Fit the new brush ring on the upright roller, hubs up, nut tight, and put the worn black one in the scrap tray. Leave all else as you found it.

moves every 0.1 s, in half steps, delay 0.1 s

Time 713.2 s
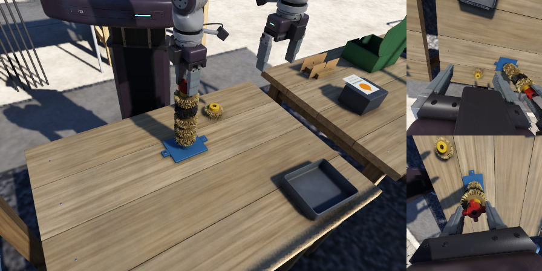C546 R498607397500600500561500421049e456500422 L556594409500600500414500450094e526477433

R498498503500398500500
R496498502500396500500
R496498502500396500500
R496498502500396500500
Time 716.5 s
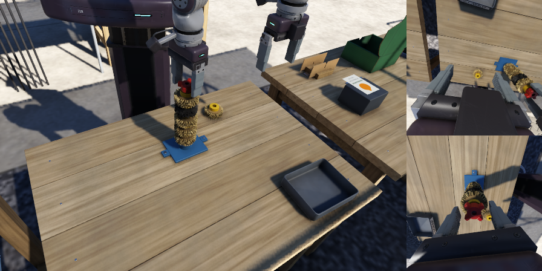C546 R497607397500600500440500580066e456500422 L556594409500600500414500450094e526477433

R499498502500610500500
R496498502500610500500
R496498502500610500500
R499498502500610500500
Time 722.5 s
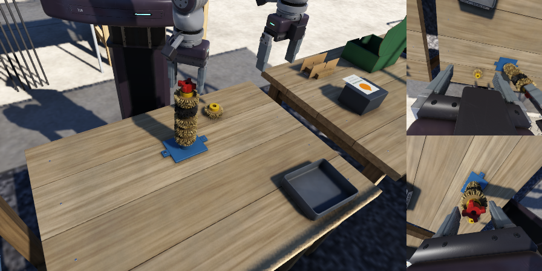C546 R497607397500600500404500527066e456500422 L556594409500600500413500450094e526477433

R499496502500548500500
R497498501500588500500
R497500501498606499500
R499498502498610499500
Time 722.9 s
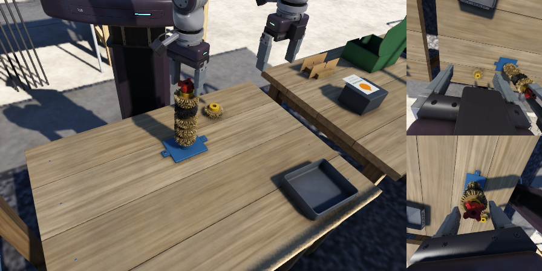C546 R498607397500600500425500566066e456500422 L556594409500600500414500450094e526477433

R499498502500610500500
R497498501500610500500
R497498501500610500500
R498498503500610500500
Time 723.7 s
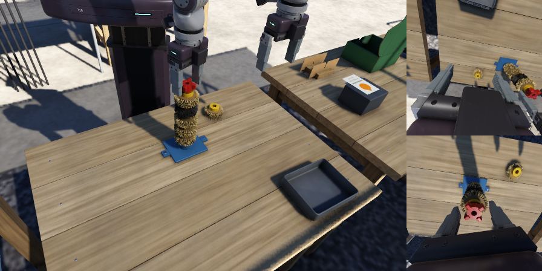C546 R498607397500600500573500569066e456500422 L556594409500600500414500450094e526477433

R499498502498610499500
R498498503501610498500
R496498502501610498500
R497498501500610500500
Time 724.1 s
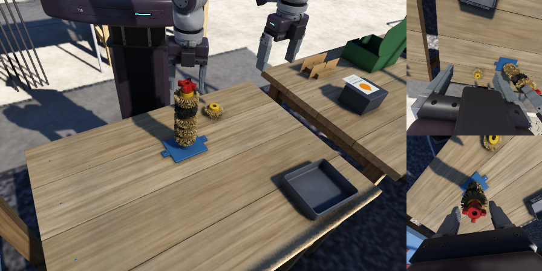C546 R498607397501600500600500492066e456500422 L556594409500600500414500450094e526477433

R499500502500610500500
R499500502500610500500
R496498502500610500500
R496498502500610500500
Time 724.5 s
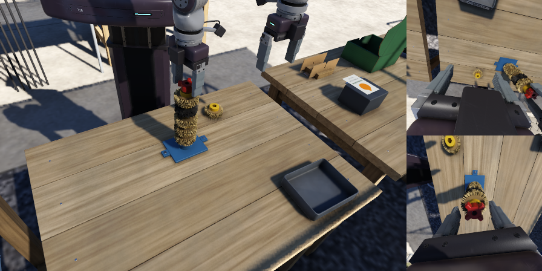C546 R498607397500600500561500421066e456500422 L556594409500600500413500450094e526477433

R499498502498610499500
R499498502500606500500
R498498503500578500500
R498498503500546500500
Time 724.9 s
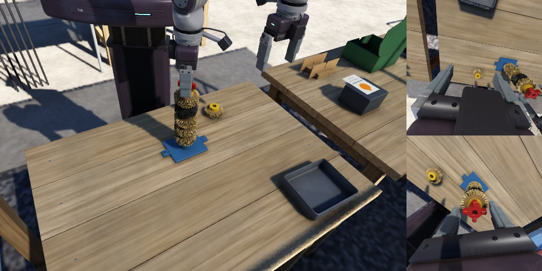C546 R498607397501600500487500401066e455500422 L556594409500600500414500450094e526477433

R499496502500522500500
hold
hold
R496500502500498500474
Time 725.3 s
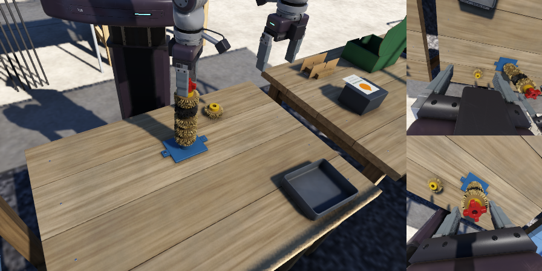C546 R498606397500600500472500404066e455500422 L556594409500600500414500450094e526477433

hold
hold
R498498503
R498498503500494500500
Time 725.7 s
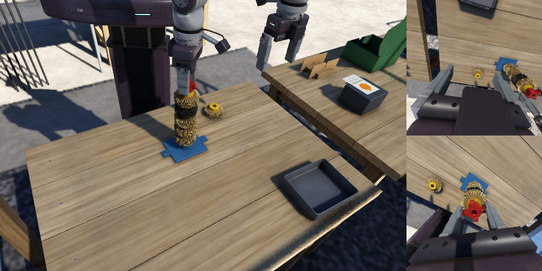C546 R498607397500600500473500404049e455500422 L556594409500600500413500450094e526477433

R498498503500456500500
R498498503500416500500
R498498503500400500500
R498498503500398500500
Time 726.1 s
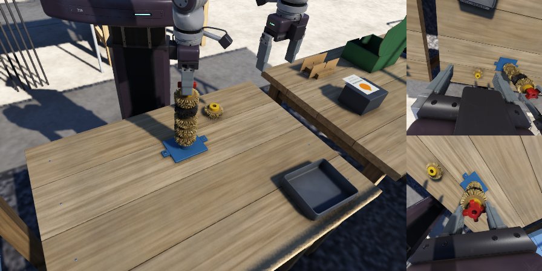C546 R498607397500600500514500401049e455500422 L556594409500600500413500450094e526477433

R498498503500396500500
R498498503500396500500
R498498503500396500500
R498498503500396500500
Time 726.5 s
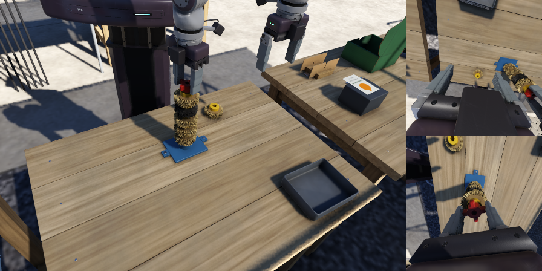C546 R498607397500600500580500440049e455500422 L556594409500600500414500450094e526477433

R498498503500396500500
R498498503500394500500
R498500503500396500500
R498500503500396500500
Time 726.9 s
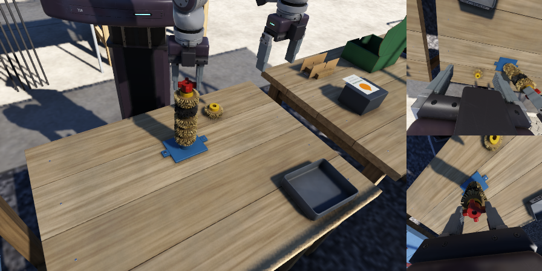C546 R498606397500600500599500514049e455500422 L556594409500600500414500450094e526477433

R498500503500396500500
R498500503500396500500
R497500505500396500500
R498500503500396500500
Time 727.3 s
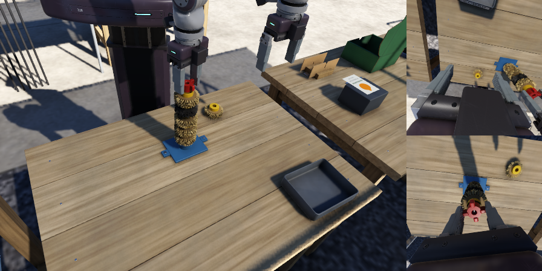C546 R498606397500600499560500580049e455500422 L556594409500600500414500450094e526477433

R498500503500396500500
R498500503500396500500
R498500503500396500500
R498500503500396500500
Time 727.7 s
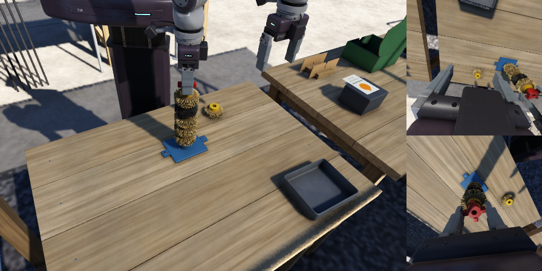C546 R498606397501600500486501599049e455500422 L556594409500600500414500450094e526477433

R498500503500396500500
R498500503500396500500
R498500503500396500500
R498500503500404500500
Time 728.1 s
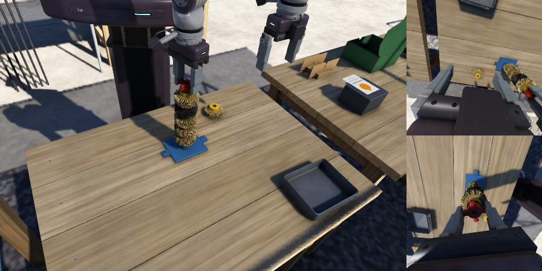C546 R498606397501600500420501560049e455500422 L556594409500600500414500450094e526477433

R498500503500440500500
hold
hold
R498500503500500500500
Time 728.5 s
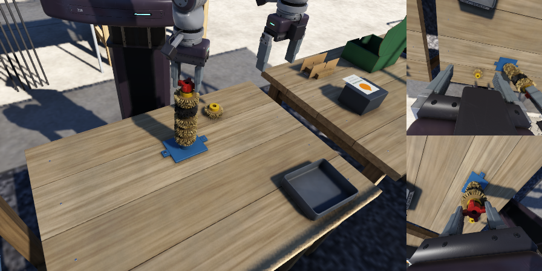C546 R498606397501600500404501527049e455500422 L556594409500600500413500450094e526477433

hold
R498500503500500500517
hold
hold
hold
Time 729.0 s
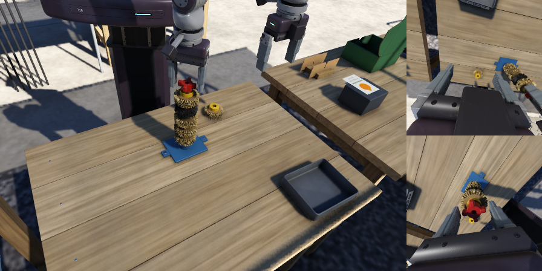C546 R498607397501600500404501526066e455500422 L556594409500600500414500450094e526477433

R497498501500510500500
R497498501500548500500
R497498501500588500500
R499498502500606500500
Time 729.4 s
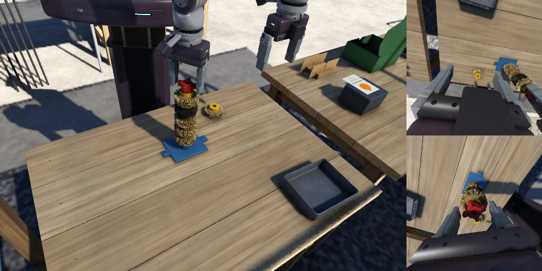C546 R498607397500600500413500549066e455500422 L556594409500600500414500450094e526477433

R499498502500610500500
R498498503500610500500
R496498502500610500500
R497500501500610500500
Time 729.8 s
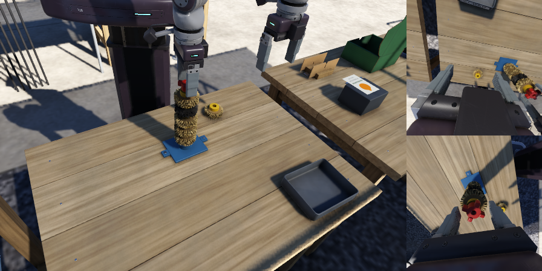C546 R498606397500600500477500597066e455500422 L556594409500600500414500450094e526477433

R497500501500610500500
R499498502500610500500
R499498502500610500500
R498498503500610500500
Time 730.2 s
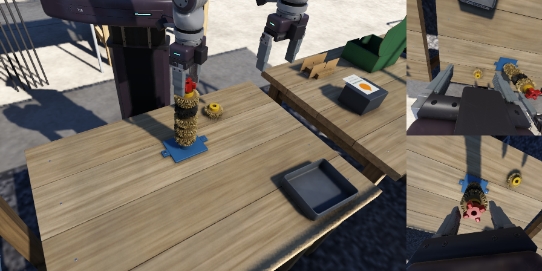C546 R498607397500600500557500582066e455500422 L556594409500600500414500450094e526477433

R496498502500610500500
R497498501500610500500
R499498502500610500500
R499498502498610499500
